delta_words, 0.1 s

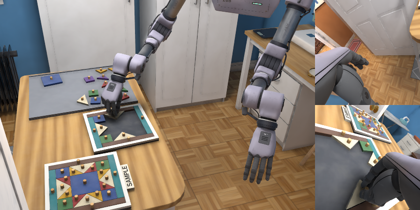R -174 859 1207, 0 100 1, -43 1 -90, 5, tips 15 35 125, 21 54 125, 5 55 125, -12 41 61, -27 38 55. L 328 790 808, 0 100 0, 38 0 92, 96, tips 15 12 123, 26 -105 124, 5 -106 125, -16 -106 122, -40 -102 103. Base. Camera 894, 1 56 83, 100 -1 0

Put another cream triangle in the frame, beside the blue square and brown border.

R left 2 away 2 close 5t500505499i500497499m500497499r500500499l500500500 B500500500
